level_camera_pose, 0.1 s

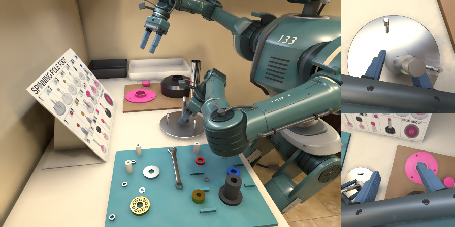R -96 211 876, -42 86 -28, -56 0 83, 71. L 52 441 694, -47 86 19, 37 0 93, 47. Base. Camera 477, 0 52 86, 100 0 0
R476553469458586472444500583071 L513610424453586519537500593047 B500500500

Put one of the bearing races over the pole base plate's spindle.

L513611424453586519537500593037
